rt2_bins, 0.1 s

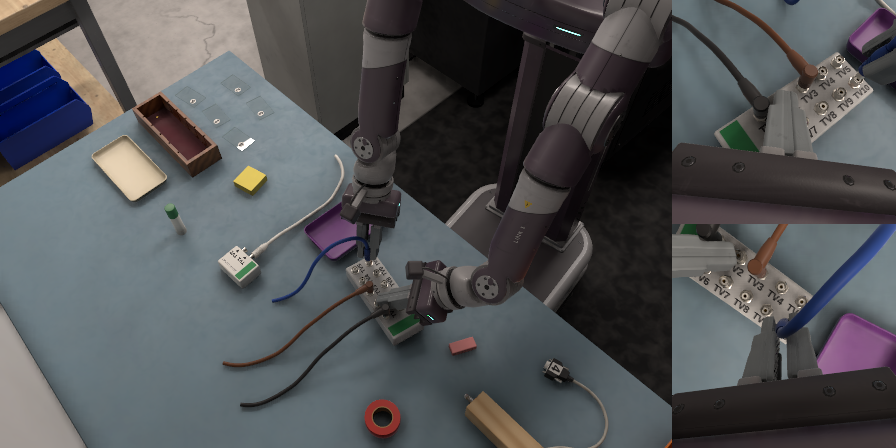R 538 -42 875, 32 15 -93, 43 -90 1, 12. L 589 40 848, 35 -70 -62, -90 -43 -1, 0. Camera 982 383 1838, -38 -43 -82, -66 75 -9

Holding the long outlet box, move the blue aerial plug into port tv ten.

0 128 128 128 128 128 128 255 128 128 128 128 128 128 255
